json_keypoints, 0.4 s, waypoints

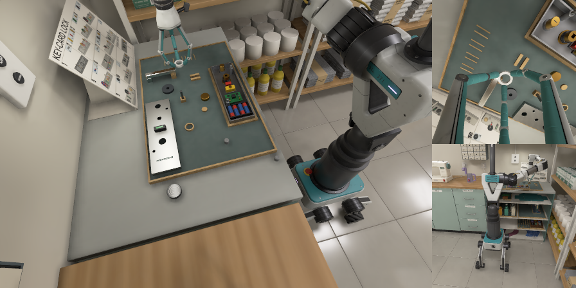R 615 -432 942, 1 0 -100, 0 100 0, 31, tips 0 -19 199, 21 12 199, -19 12 199. Base. Camera 609 313 1466, -7 -53 -84, -97 24 -7
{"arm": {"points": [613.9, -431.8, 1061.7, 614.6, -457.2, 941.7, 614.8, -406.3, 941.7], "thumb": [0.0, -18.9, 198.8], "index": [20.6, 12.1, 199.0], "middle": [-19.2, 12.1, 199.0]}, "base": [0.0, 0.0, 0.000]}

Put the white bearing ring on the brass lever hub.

{"arm": {"points": [520.4, -377.9, 1061.1, 520.4, -396.2, 941.1, 520.5, -359.8, 941.1], "thumb": [0.0, -12.9, 197.8], "index": [9.0, 6.6, 195.9], "middle": [-9.2, 6.8, 196.0]}, "base": [0.2, 0.1, 0.000]}
